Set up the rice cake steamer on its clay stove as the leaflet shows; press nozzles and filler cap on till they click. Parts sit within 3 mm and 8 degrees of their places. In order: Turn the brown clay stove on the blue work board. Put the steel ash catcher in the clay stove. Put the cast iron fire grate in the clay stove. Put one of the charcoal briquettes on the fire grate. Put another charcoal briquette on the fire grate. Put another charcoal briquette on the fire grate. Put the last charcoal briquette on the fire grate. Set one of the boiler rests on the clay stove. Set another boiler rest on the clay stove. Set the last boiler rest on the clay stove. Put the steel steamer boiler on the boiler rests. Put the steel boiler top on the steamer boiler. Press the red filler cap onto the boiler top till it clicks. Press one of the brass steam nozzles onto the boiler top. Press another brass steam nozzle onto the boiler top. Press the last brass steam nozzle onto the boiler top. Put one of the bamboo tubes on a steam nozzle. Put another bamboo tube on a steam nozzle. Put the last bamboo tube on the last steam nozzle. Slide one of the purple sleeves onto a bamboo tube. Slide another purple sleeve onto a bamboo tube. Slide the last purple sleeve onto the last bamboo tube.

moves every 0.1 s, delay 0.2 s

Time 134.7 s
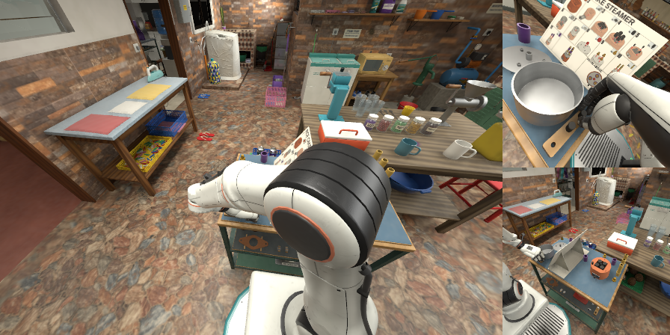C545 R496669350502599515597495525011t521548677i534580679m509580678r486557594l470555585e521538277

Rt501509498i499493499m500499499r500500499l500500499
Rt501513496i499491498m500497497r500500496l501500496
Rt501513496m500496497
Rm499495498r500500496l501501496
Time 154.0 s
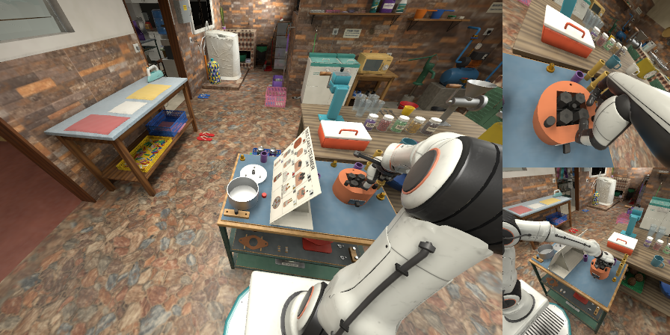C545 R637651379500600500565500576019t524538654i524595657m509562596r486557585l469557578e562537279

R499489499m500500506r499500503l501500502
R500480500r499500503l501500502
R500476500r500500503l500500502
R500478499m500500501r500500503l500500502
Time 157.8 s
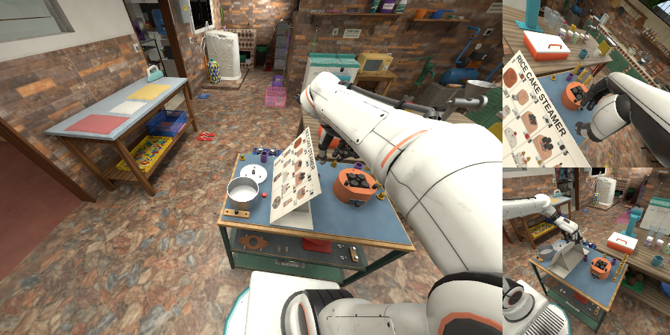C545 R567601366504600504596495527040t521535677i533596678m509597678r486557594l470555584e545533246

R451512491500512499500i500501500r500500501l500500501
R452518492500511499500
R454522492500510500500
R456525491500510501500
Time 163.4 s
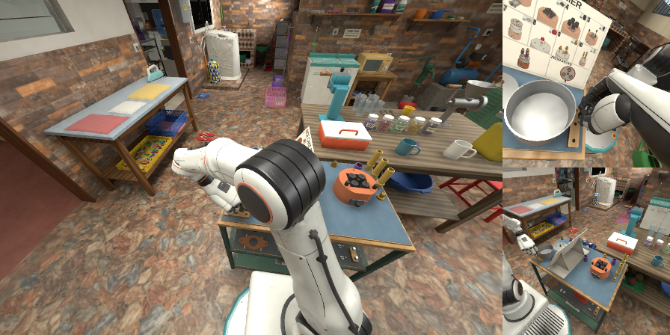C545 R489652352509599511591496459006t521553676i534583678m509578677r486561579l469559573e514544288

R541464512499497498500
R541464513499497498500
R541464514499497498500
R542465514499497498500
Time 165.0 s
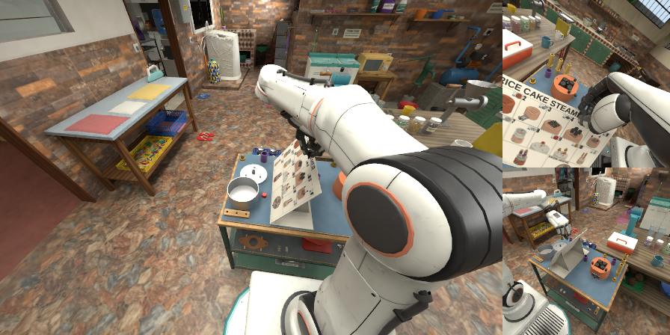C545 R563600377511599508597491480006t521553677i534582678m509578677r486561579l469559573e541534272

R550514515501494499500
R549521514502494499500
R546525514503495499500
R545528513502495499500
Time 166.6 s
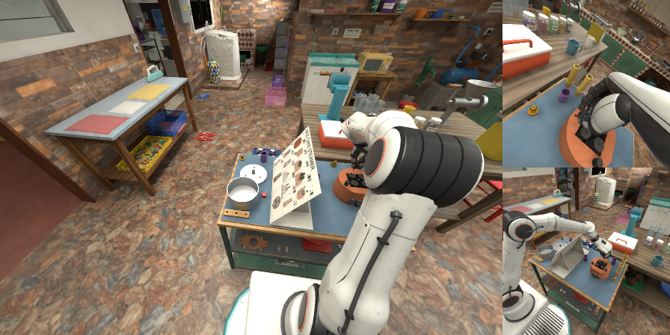C545 R633643401503599514600496508006t522553676i534583678m509578677r486561579l469559573e561544295

Rt503512497i498491497m500498499
Rt502510497m500499499
hold
Rt502510497
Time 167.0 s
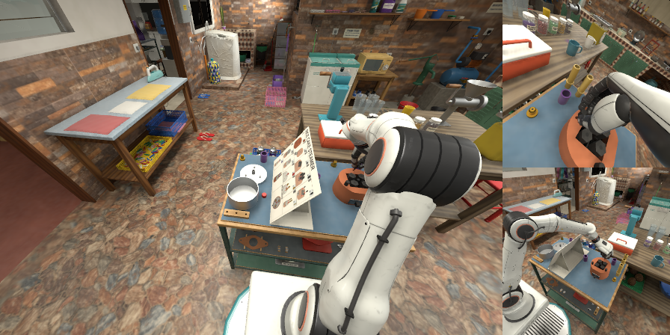C545 R634643401504599514600495508007t522552677i534583678m509578677r486561579l469559573e561544296

R499499499
hold
hold
hold
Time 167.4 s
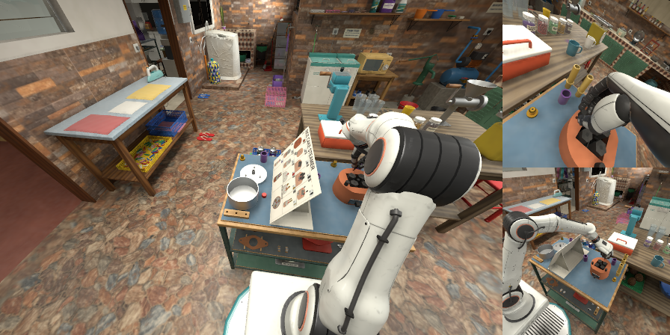C545 R634643401504599514600495508007t522552676i534583678m509578677r486561579l469559573e561544296

R500500500499500500500t502511497m500498499
R500502501497500500500
R501504502496500500500t502512496m500497499
R501504501
R500504500
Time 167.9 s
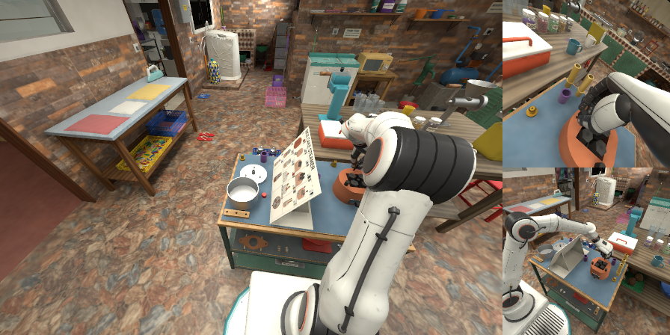C545 R634644402504599510600496508007t522553676i534583678m509578677r486561579l469559573e562545298

R499504499500500500500
R500505500
R500505500
R500505499
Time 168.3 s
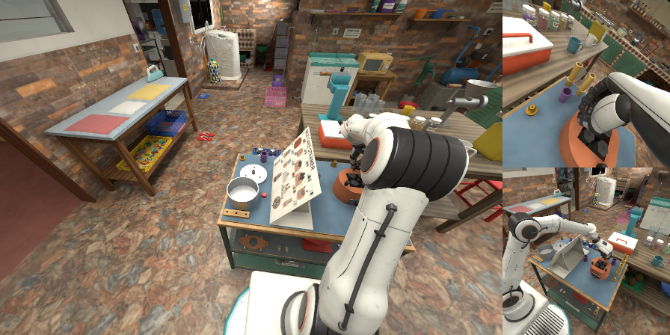C545 R634647402504599510600496508007t522553676i534583678m509578677r486561579l469559573e562546299

R499505499
R500505499
R500504499
R500503499
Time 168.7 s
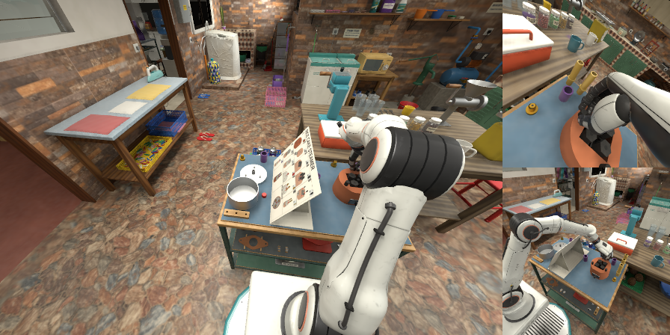C545 R634649402504599510600496508007t522552676i534583678m509578677r486561579l469559573e562547300

R500499499t502514496i498490497
hold
hold
hold
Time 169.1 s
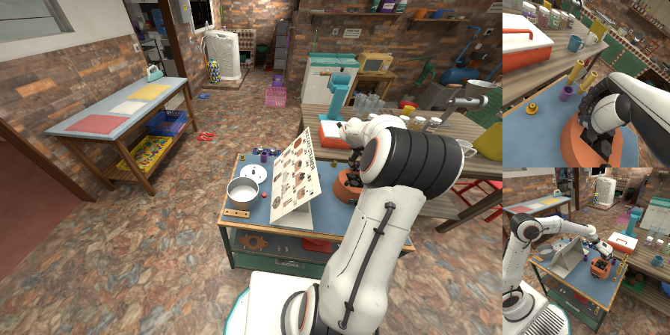C545 R634649402504599510600496508006t522553676i534582678m509578677r486561579l469559573e562547300

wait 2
R499500499499500500500t501507498i499495498m500498499
Rt500501500i500499500m500499500
Rt500499500i500501500m500501500
Rt500498500i500502500m500502500
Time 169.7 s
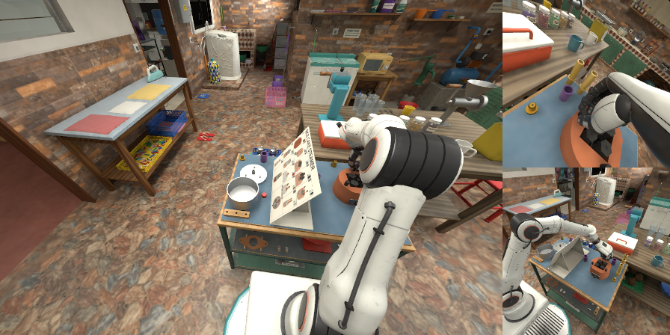C545 R634649402504600509600496508007t522552677i534583678m509578677r486561579l469559573e562547300

R500500499t500498500i500502500m500503500
Rt500497500i500503500m500503500
Rt500495500i500505500m500508500r500497504l501498503
R500497499i500502500r500496505l501497505
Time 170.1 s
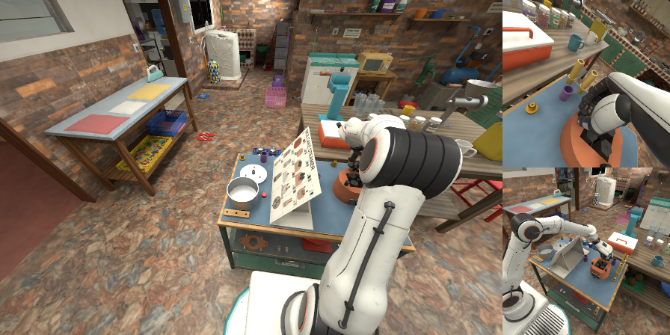C545 R634650402504600509600496508013t521549677i534586678m509581677r486561579l469559573e563547301

R500491499m500504501r500498509l501497508
R500485499m500501501r500500506
R500481499r500500503l500500504
R500482499r500500503l500500503
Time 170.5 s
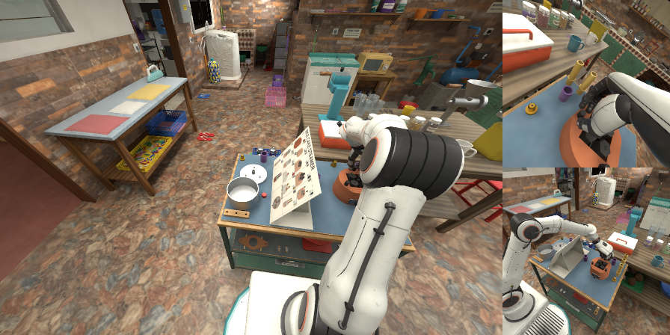C545 R634646402504600509600496508021t521545677i534588678m509588678r486558588l470556581e562546299

R500488499
R499495499r500500503l501500502
Rr500500502
Rr500499502
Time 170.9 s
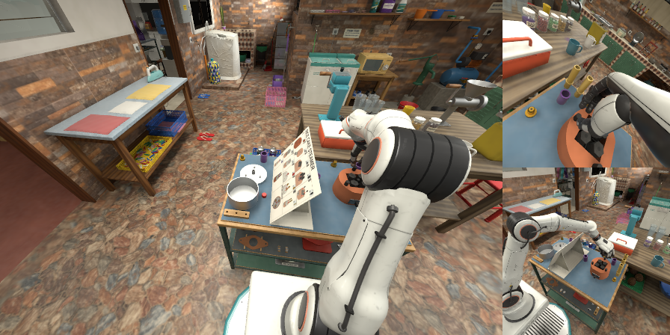C545 R634641402504600509600496508022t521545677i534588678m509588678r486558592l470556584e562545298

R500499499i500501500
Rt500489503i501516501m500507501r500500502
Rt499460502i501549496m500534500r498504521l501498509
Rt499430490i499571484m499568489r495535555l498509541
Rt497423475i498569473m497577476r494592558l491557563
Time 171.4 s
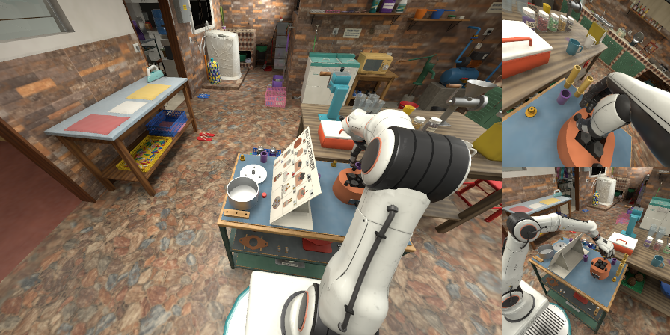C545 R634641402504600509600496508055t521529680i535610679m509601679r486557600l470555587e562545298

Rt500445472i495540478m497557472r497613525l485614528
Rt499474482i496518487r501580495l488608486
Rt502491491i498510492m499511491r503532489l495556471
Rt501497496r501515491l500516483
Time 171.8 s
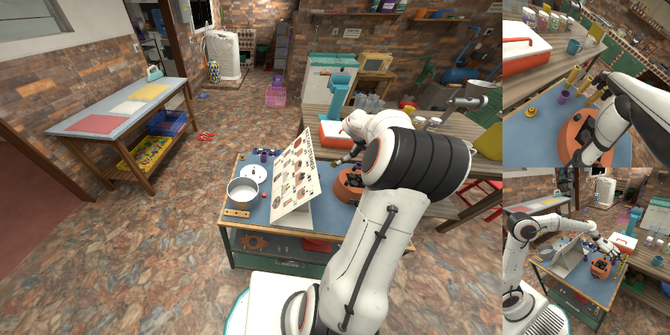C545 R634641402504600509600496508136t520450653i530678652m506681651r481671652l456663634e561545298

R499498499t501501499i500499502m500498503r500504500l504495505
R495489499500499501500t500508505i500491510m500491510r500495508l504491509
R489478499500499503500t500511510i500488512m500488512r500490511l503490511
R482466498500499504500t500512511i500488511m500488511r500489510l501498502
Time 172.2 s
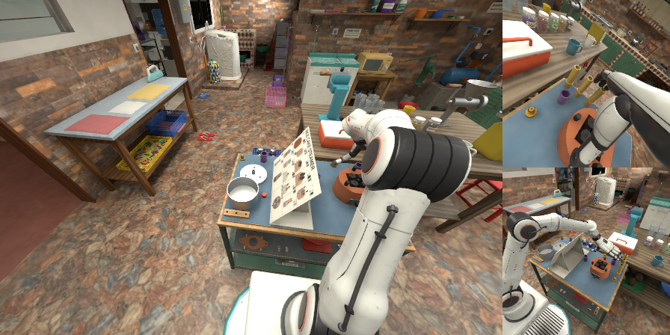C545 R633640402503600509600496508136t521450651i530680653m506681653r482680650l459670627e561545297

R476459498500498505500t500510508i500494505m500495505r500495505l501498502
R470457498499498506500t500503503i500496504m500496504r500497503
R466459497498499506500
R461464496t500499499r500499501
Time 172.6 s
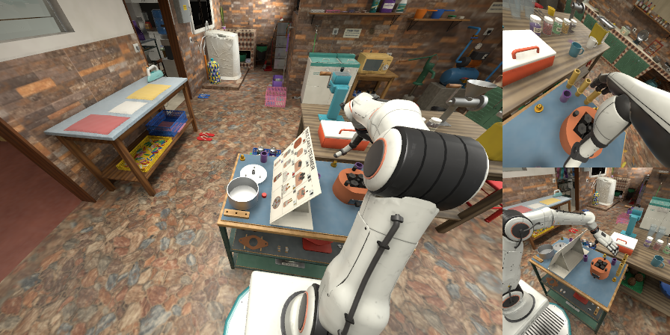C545 R621622401495599509599504511136t521463663i530669664m506670664r482670659l460666632e557541292

R456471495t500501500i500499500
R451478494498500500500t500500499
R448482494498501498500t500501501
R446486494498501496500
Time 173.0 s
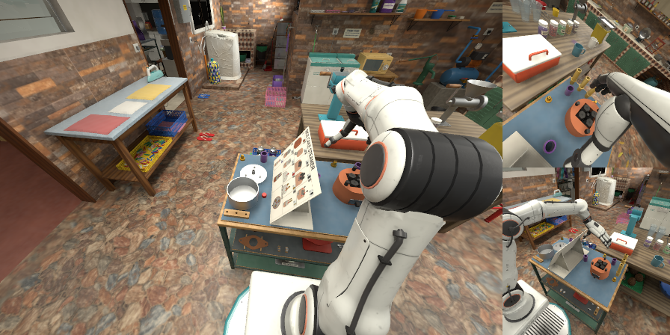C545 R604611400494600508599505510136t521465663i530667664m506669665r482669660l460665632e551538286

R445490494499501494500
R445495493499501493500
R445498493498501493500
R446501493498501492500
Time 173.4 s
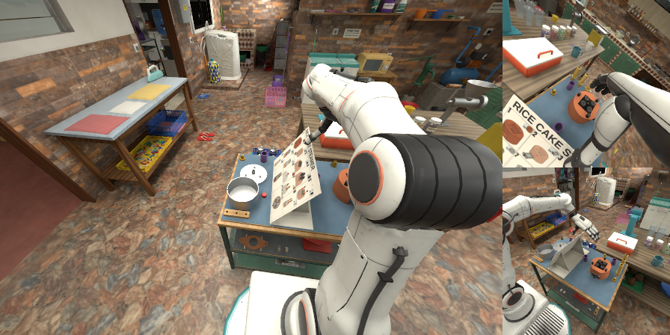C545 R581606397504600507600495508136t521464664i530667664m506669665r482669660l460665632e544536282

R445505493498500491500
R445509492498500492500t500500499
R447513492498501494500
R449517492498501497500
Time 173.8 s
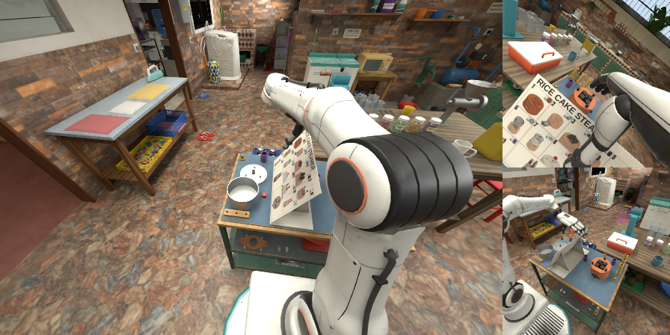C545 R558608394518598505598482507136t521465664i530667664m506669665r482669660l460665632e538537283

R450521491498501499500
R452524491t500499500
R455525491499501502500
R456527490499501504500
